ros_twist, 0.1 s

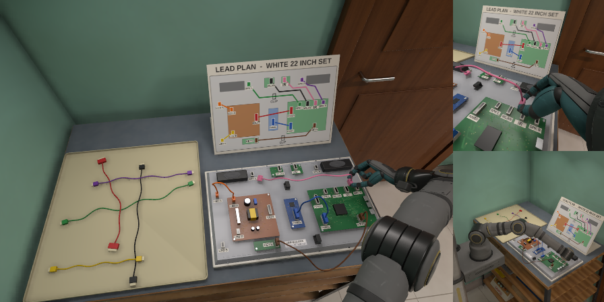R 492 -311 933, 2 63 -78, 100 -3 0, 6, tips 13 26 104, 14 51 105, 5 37 53. Base. Camera 158 98 1601, 58 -7 -81, -12 -99 0

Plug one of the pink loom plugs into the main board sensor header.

twist: {linear: {x: 0.001, y: -0.002, z: -0.051}, angular: {x: 0.03, y: -0.02, z: -0.01}}
gripper: {position: 0.000}
thumb: {thumb_x: 0.000, thumb_y: 0.000, thumb_z: 0.000}
index: {index_x: 0.000, index_y: 0.000, index_z: 0.000}
middle: {middle_x: 0.000, middle_y: 0.000, middle_z: 0.000}
cmd_vel: {linear: {x: 0.000, y: 0.000}, angular: {z: 0.00}}
